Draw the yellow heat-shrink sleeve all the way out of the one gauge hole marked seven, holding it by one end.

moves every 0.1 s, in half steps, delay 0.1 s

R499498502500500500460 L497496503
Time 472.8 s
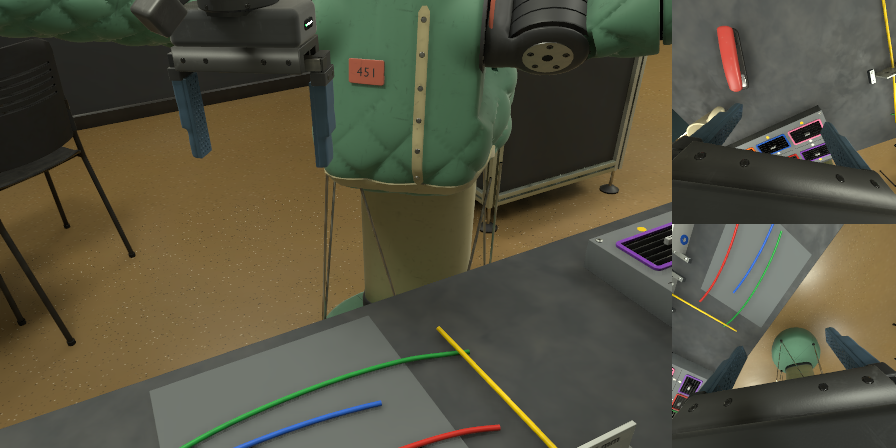C532 R478553365500600500404500528110e370517427 L614554325500600500404500528110e695523419

R512504502500496500460
R530512499500488500460
R552520494500480500460
R567528489500476500460
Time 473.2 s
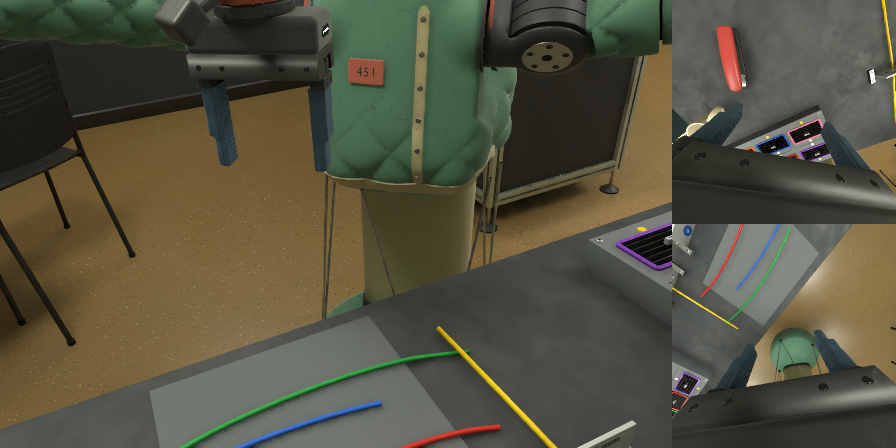C532 R482555364500600500402500522070e372517424 L613554325500600500404500528110e695523419

R580536489500472500468e562520439
R583540489498468499500e566520440
R586544489498466499500
R584550490498466499500
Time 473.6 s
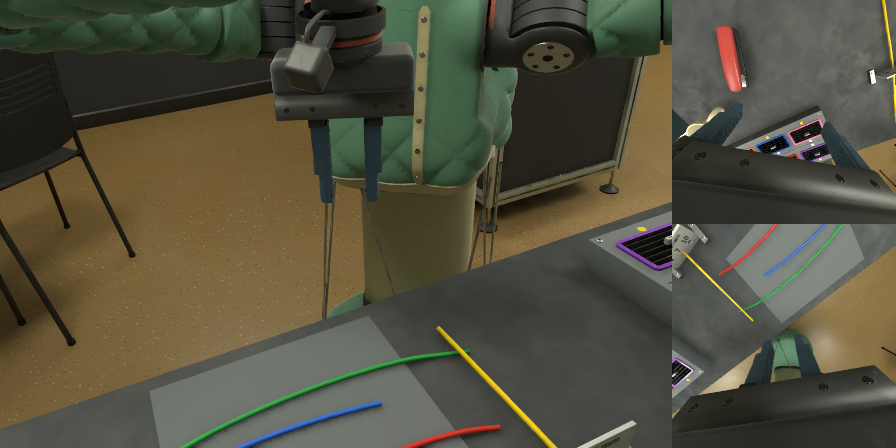C532 R500564361500600500400500500030e384520413 L613554325500600500404500528110e695523419

R580558489498466499500
R573562491498466499500
R560566493500468500500
R545570496500472500500e543544468
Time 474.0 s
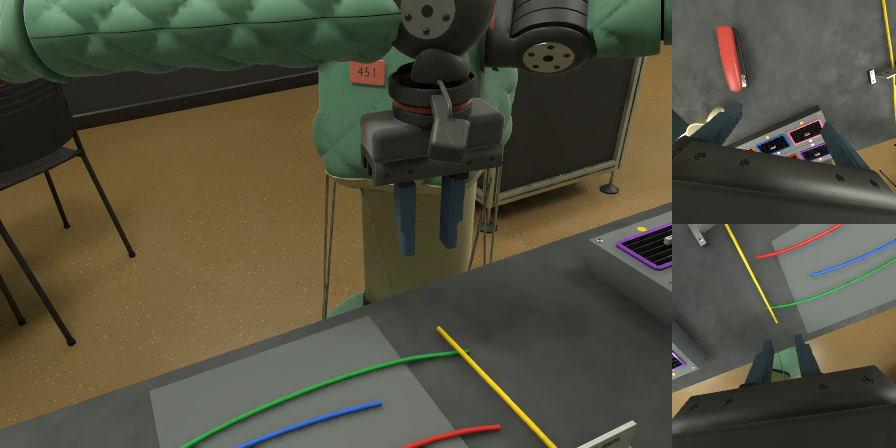C532 R517577358500600500403500474030e397528402 L613554325500600500404500528110e695523419

R525560498498478499500e528536479
R510546501498482499500
R502526501498490499500
R500512503498496499500
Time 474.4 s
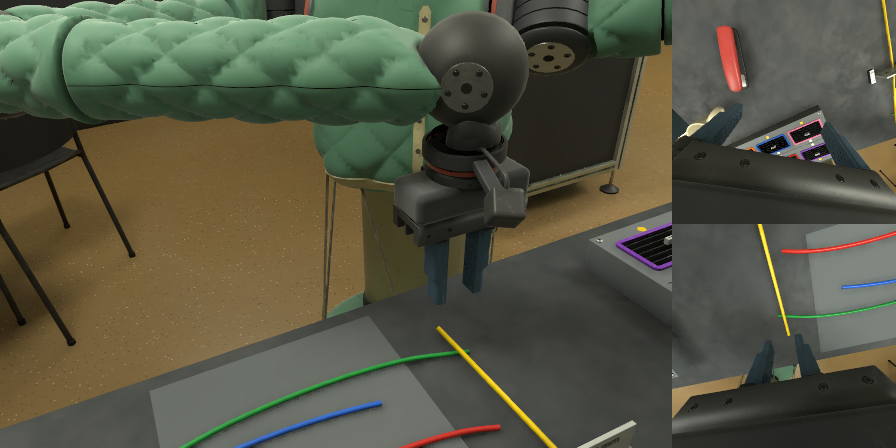C532 R522590358500600500409500459030e403535398 L613554325500600500404500528110e695523419

R500502503500498500500
hold
hold
hold
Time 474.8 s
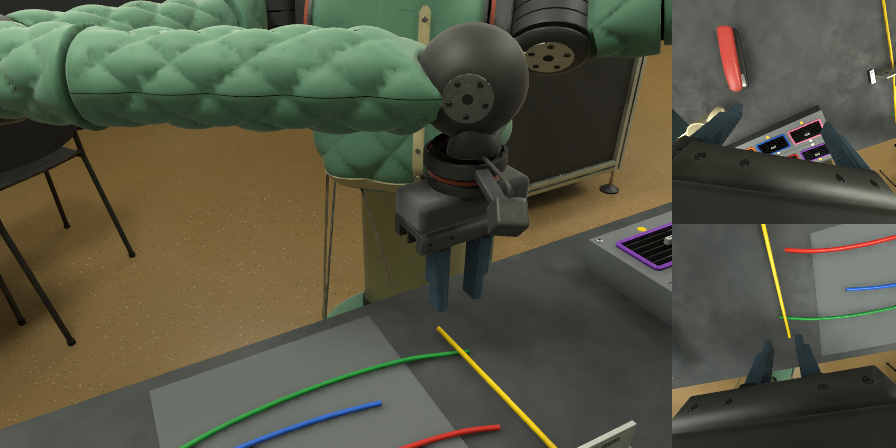C532 R522591358500600500409500458030e403536398 L613554325500600500404500528110e695523419

hold
hold
R497494503
R496494505
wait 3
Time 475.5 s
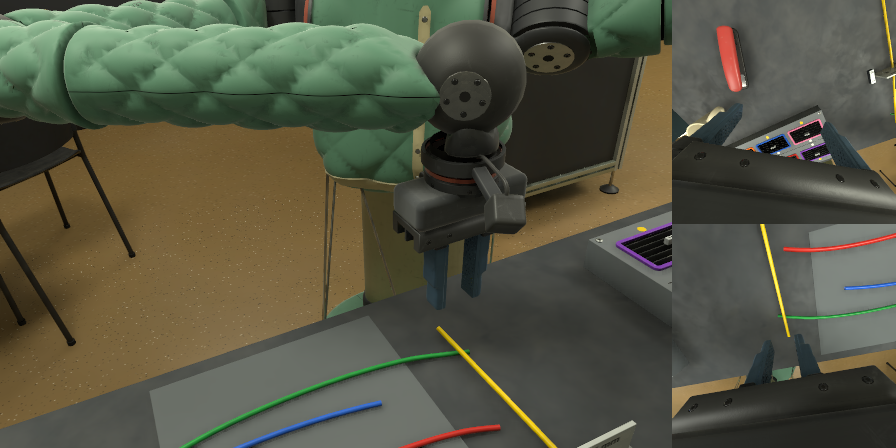C532 R522591358500600500409500458030e402536398 L613554325500600500404500528110e695523419

R495514503
R490532505
R490544505498502499500
R492544504
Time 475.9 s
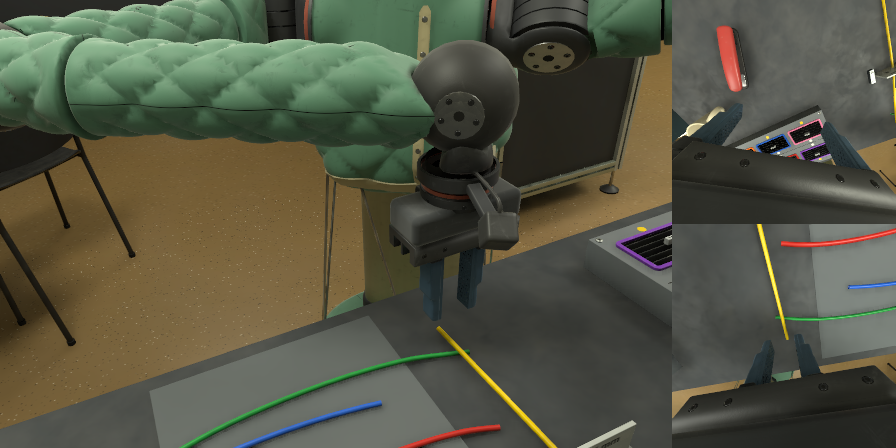C532 R521595358500600500409500458030e401538398 L613554325500600500404500528110e695523419

R495536503
R496524502
R499514502
R499508502
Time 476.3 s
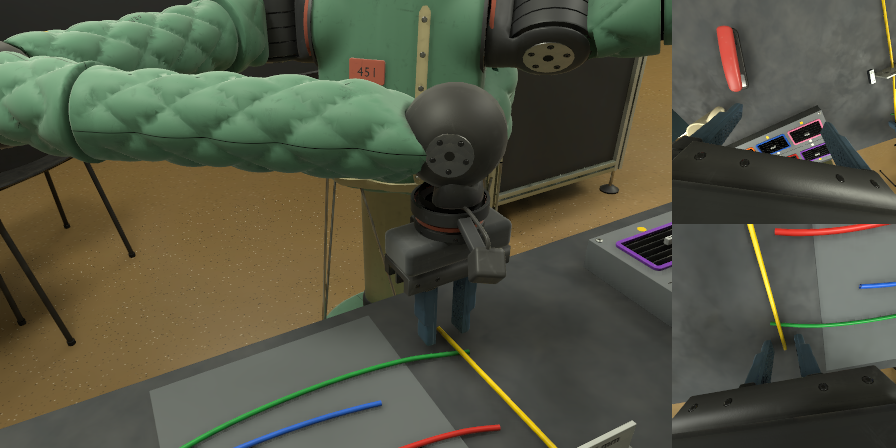C532 R520603358500600500409500459030e400543398 L613554325500600500404500528110e695523419

hold
hold
R500498503500500500470
hold
hold
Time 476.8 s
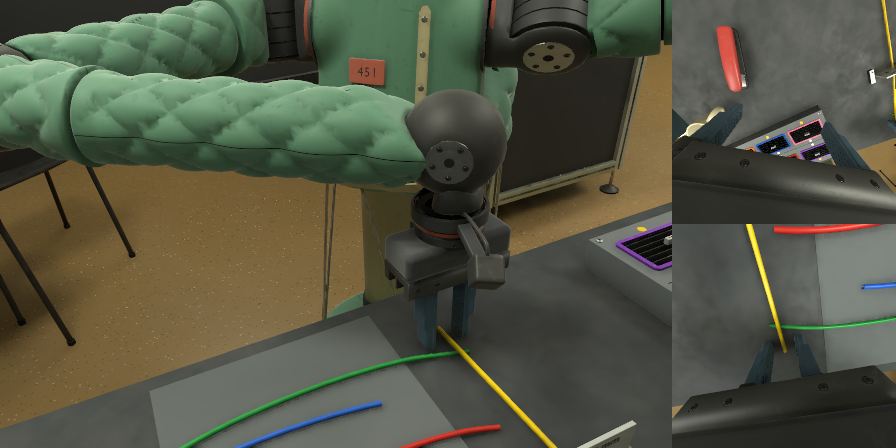C532 R520604358500600500409500459030e400544398 L613554325500600500404500528110e695523419

R497496503
hold
hold
hold
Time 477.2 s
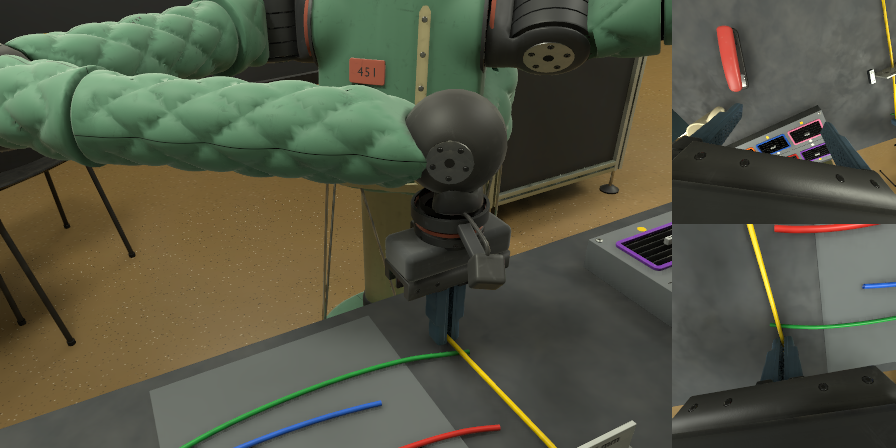C532 R520604358500600500409500459004e400544398 L613554325500600500404500528110e695523419

hold
R495494512
R488488524
R481486539
R475486555
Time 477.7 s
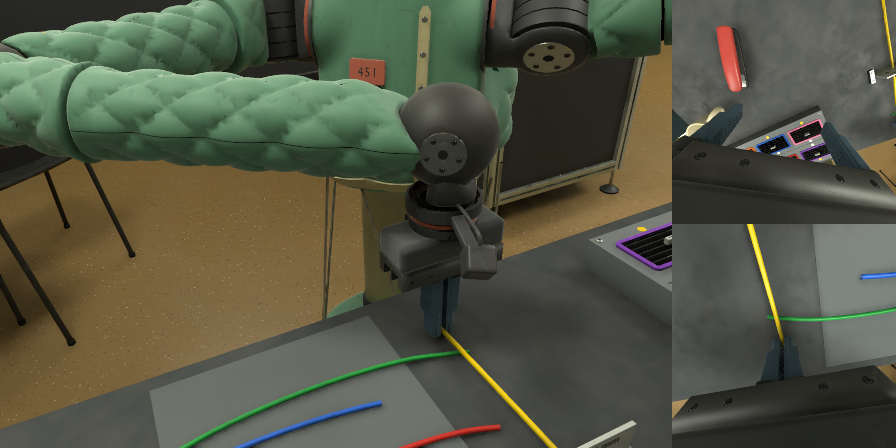C532 R519603361500600499409500459004e399543399 L613554325500600500404500528110e695523419

R469488571
R464492580e464496524
R462496583e458496528
R462498586
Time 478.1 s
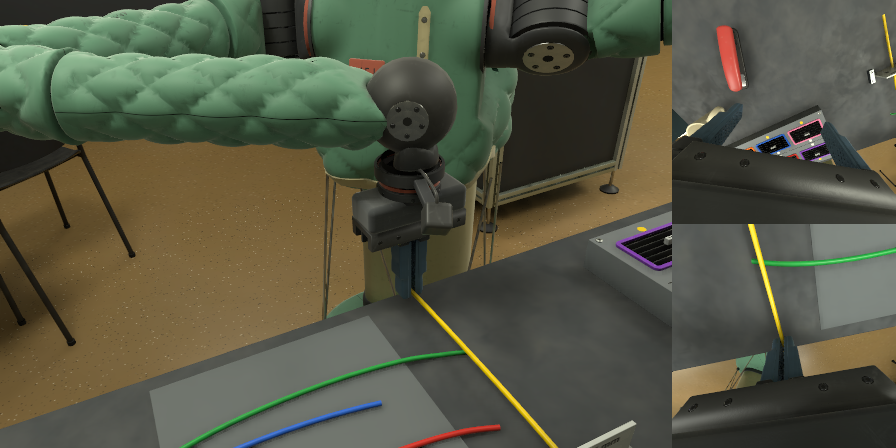C532 R513601374500600499409500459004e390542404 L613554325500600500404500528110e695523419

R463498584
R461498587
R461498587502498501500
R463498584
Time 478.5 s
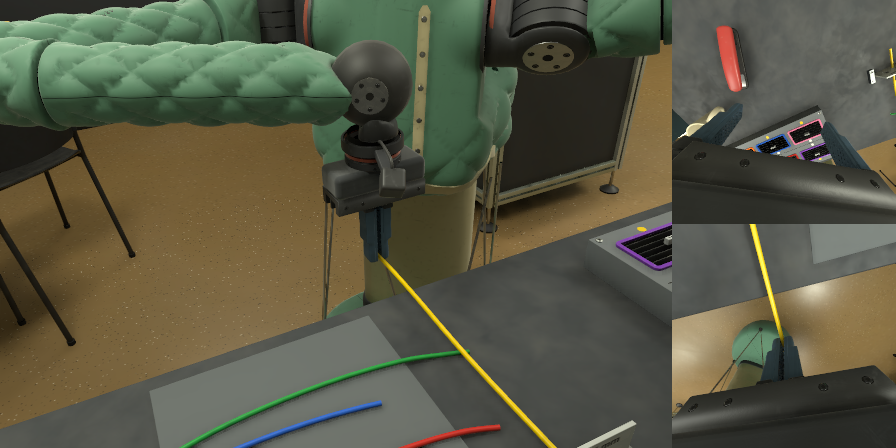C532 R503601395500600499409500459004e380541411 L613554325500600500404500528110e695523419

R465498575e464498530
R471498562
R478498547
R487498531
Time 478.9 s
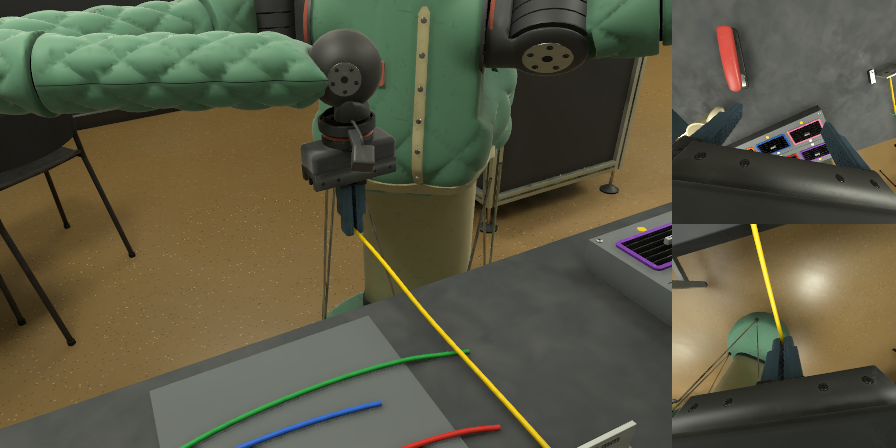C532 R497602408500600499409500458004e372541418 L613554325500600500404500528110e695524419

R494498516
hold
hold
hold
R497498503
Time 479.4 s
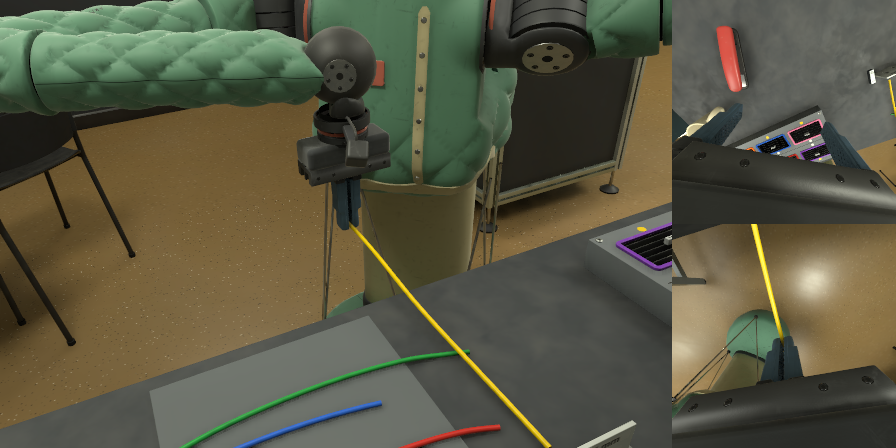C532 R496602412500600500409500458004e371541420 L613554325500600500404500528110e694523419

R503494505498496499500
R514488509500488500500
R524480512500480500500
R532474514500474500500
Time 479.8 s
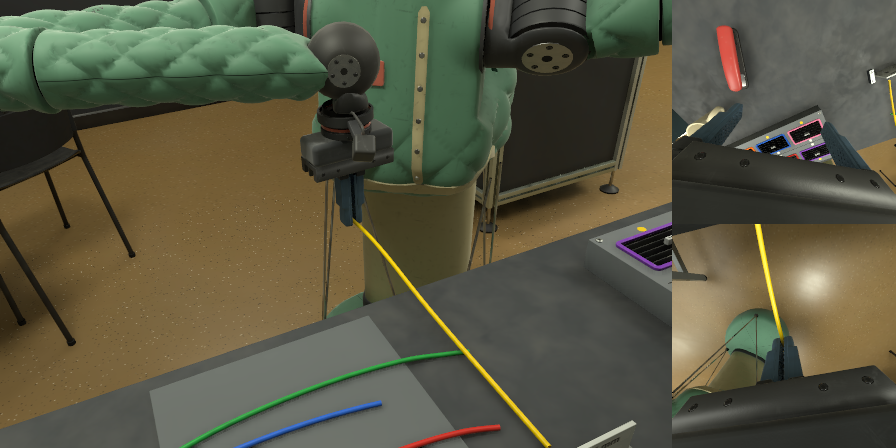C532 R498600413500600500412500453004e372540419 L613554325500600500404500528110e695523419

R540470515500470500500
R545470512500466500500
R549478494501474498500e549490463
R557488464
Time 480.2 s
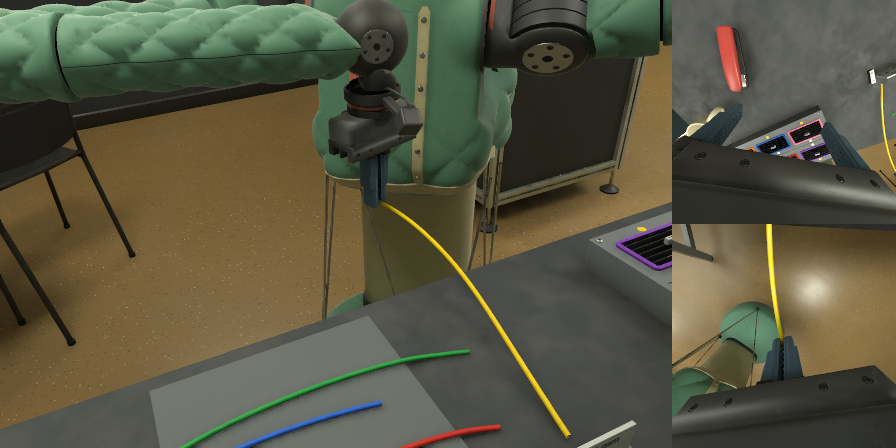C532 R507594415500600500425500434004e380537412 L614554325500600500404500528110e694523419

R557500436498502499500
R554512417498508499500
R549516414498512499500
R549518411498514499500e554512467
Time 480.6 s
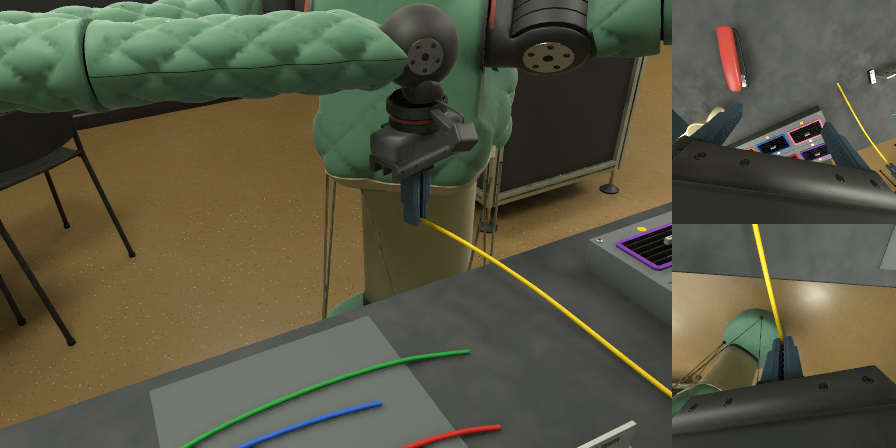C532 R518595403500600500425500434004e392537404 L614554325500600500404500528110e694523419

R545518412497514500500e553512469
R541516420497512500500e547516472
R536518436498510499500
R527520449498508499500
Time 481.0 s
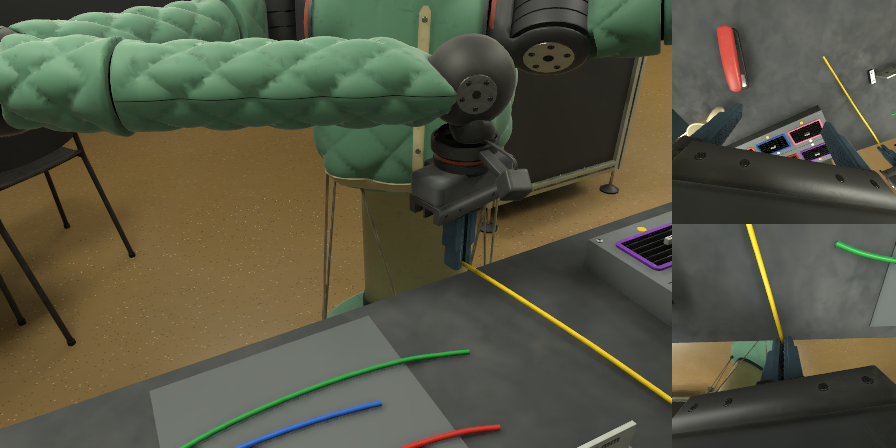C532 R529600382500600500418500442004e403539397 L614554325500600500404500528110e694523419

R520518464498506499500
R514512478498504499500
R506506490
R501500496499502502500
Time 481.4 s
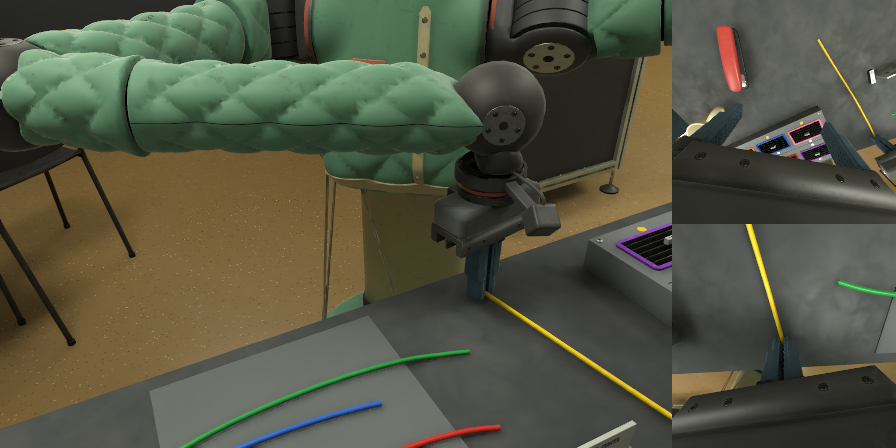C532 R533604375501600500416501445004e408542394 L613554325500600500404500528110e694523419

hold
R500498503500500500500
hold
R497498503500500500526
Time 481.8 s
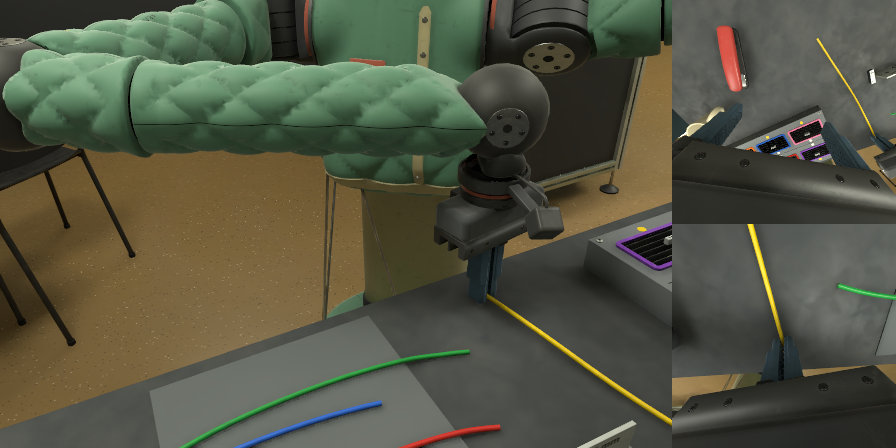C532 R534604374500600500416500446004e409542394 L614554325500600500404500528110e694523419

hold
hold
hold
hold
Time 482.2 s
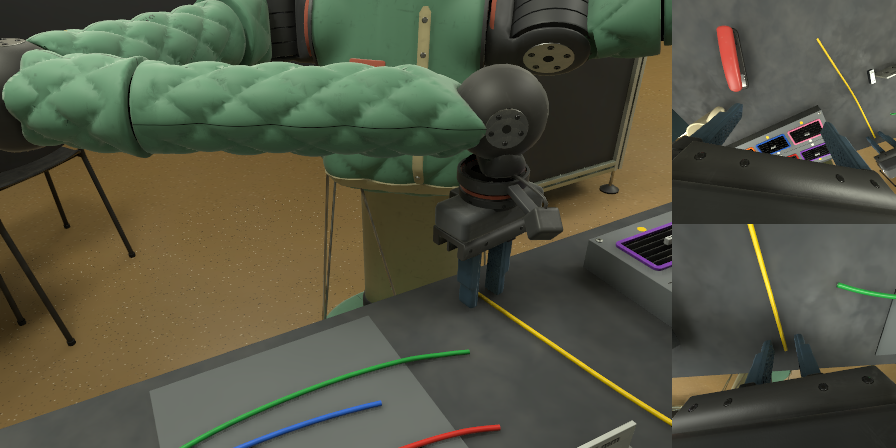C532 R533604374500600500416500446030e409542394 L613554325500600500404500528110e694523419

hold
R499486502
R500468503
R498444506500500500540
R494424513500500500540
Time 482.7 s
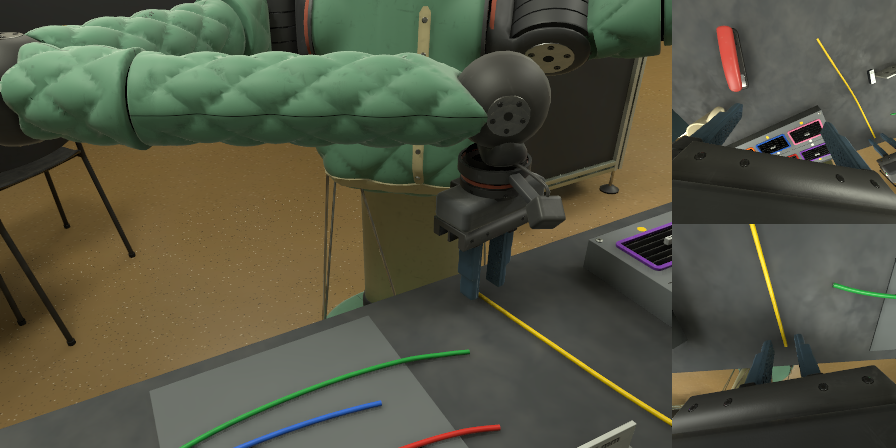C532 R534600374500600500416500446030e409541394 L613554325500600500404500528110e694523419

R490410521500500500540
R488406527500500500540e491452511
R487422528500500500540e491460511
R489442525500500500535e494474508
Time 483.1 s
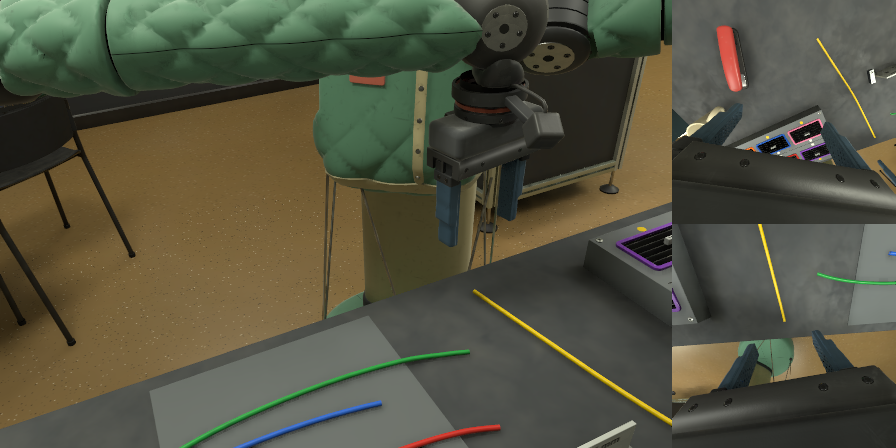C532 R532584378500600500416500446076e407531396 L613554325500600500404500528110e695523419

R491464516e500490503
R496482507e504500498
Re503504497
hold
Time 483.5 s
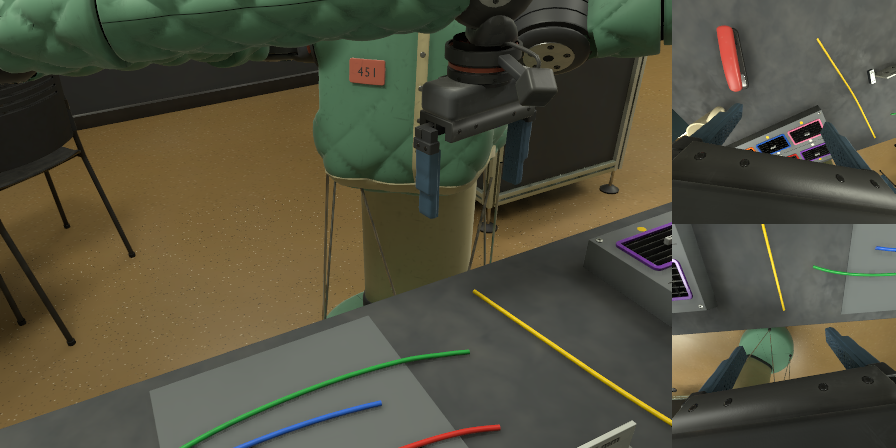C532 R530575381500600500416500446110e406526398 L613554325500600500404500528110e694523419

hold
hold
hold
hold
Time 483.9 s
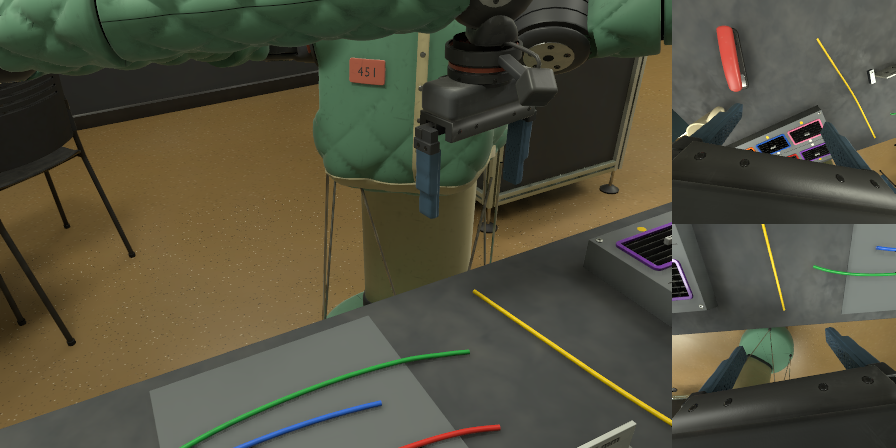C532 R530575381500600500416500446110e406526398 L613554325500600500404500528110e694523419

hold
hold
hold
hold
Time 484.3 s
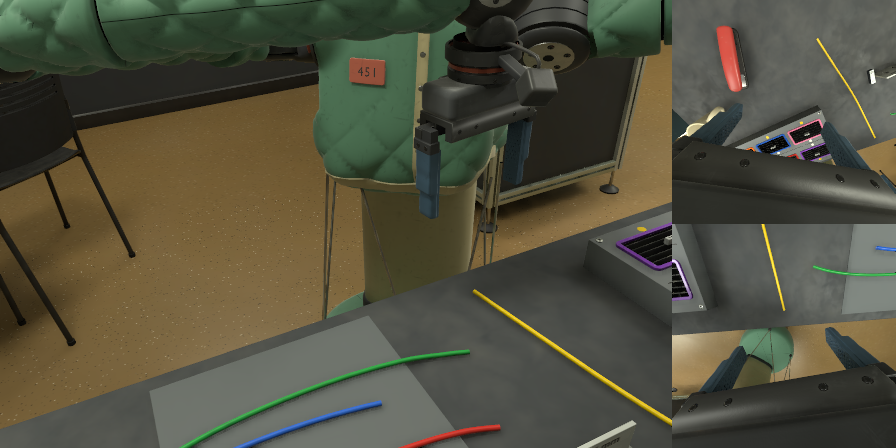C532 R530575381500600500416500446110e406526398 L613554325500600500404500528110e694523419

done
